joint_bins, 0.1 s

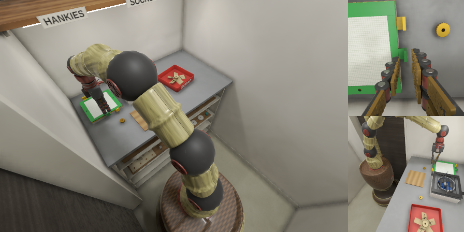R joints -9 21 21 73 0 64 -82, 680 103 886, 0 0 -100, -100 -1 0, 20. Torso joints 29. Base. Camera 34 145 1512, 45 -39 -80, -65 -76 0

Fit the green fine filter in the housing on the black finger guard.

128 128 128 128 128 127 128 39 128 128 128 128
